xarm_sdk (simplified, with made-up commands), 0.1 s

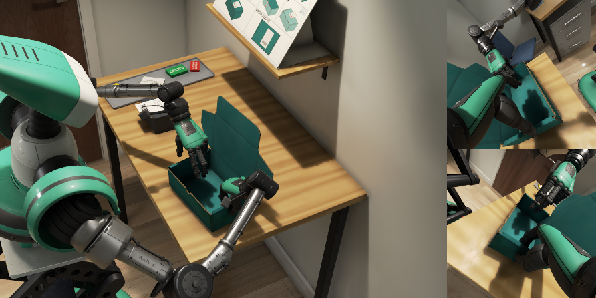R 488 -118 56, 0 6 -100, -14 99 6, 6, tips 16 37 122, 21 58 123, 7 58 122, -10 43 56, -22 42 51. L 438 52 109, 2 -5 -100, -15 99 -5, 96, tips 15 12 123, 24 -106 124, 6 -107 125, -10 -41 66, -21 -39 59. Base. Camera -45 -1075 1255, 35 66 -66, 89 -45 2
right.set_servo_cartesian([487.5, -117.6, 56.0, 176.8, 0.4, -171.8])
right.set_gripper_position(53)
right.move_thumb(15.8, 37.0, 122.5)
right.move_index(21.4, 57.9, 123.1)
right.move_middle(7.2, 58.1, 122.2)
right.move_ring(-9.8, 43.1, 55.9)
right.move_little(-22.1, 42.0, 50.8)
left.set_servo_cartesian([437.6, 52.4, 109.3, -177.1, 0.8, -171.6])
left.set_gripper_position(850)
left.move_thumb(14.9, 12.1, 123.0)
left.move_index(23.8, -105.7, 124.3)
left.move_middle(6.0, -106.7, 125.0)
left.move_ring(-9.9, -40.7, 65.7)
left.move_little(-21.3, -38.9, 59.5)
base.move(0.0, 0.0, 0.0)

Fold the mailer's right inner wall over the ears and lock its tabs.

right.set_servo_cartesian([487.8, -118.8, 45.7, 180.8, 0.3, -171.7])
right.set_gripper_position(5)
right.move_thumb(20.6, 58.1, 114.0)
right.move_index(20.2, 44.3, 117.5)
right.move_middle(5.2, 47.3, 116.4)
right.move_ring(-9.8, 43.2, 55.6)
right.move_little(-21.8, 42.0, 50.9)
left.set_servo_cartesian([438.3, 51.7, 109.0, -177.6, 0.6, -171.6])
left.move_thumb(14.7, 12.5, 123.5)
left.move_index(23.7, -105.8, 124.6)
left.move_middle(5.7, -106.8, 124.8)
left.move_ring(-10.0, -40.8, 64.9)
left.move_little(-21.0, -38.9, 59.5)
base.move(-0.1, -0.1, 0.0)
